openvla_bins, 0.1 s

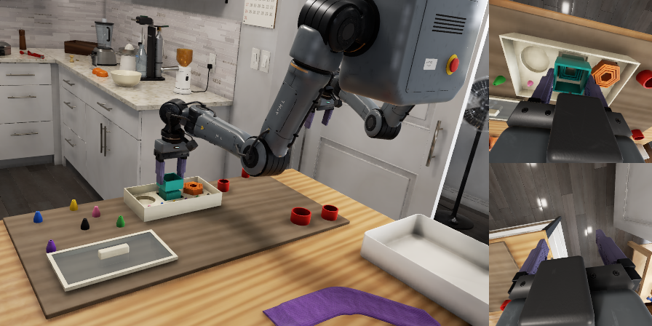R 300 -166 1806, -19 84 50, 79 -17 59, 94. L -228 46 1331, -11 94 34, 79 -12 60, 59. Base. Camera 608, 11 -93 -34

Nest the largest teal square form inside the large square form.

128 128 128 128 128 128 255 128 129 128 128 128 128 147 128 128 128
